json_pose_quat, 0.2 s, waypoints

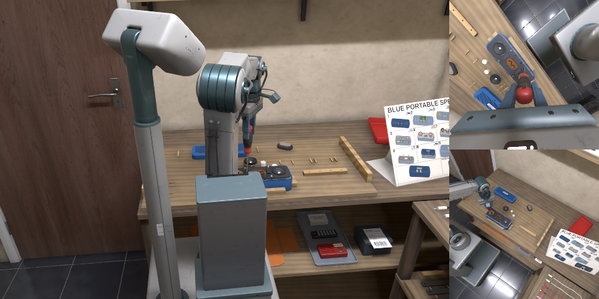R 355 -116 259, 2 2 -100, -83 55 0, 31. Base. Camera -734 58 820, 87 -7 -49, -10 -99 -2
{"arm": {"position": [0.355, -0.116, 0.259], "rotation": [0.012, -0.473, 0.881, 0.006], "gripper": 0.031}, "base": [0.000, 0.000, 0.000]}

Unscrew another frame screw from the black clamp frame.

{"arm": {"position": [0.356, -0.116, 0.257], "rotation": [0.010, -0.685, 0.729, 0.004], "gripper": 0.000}}
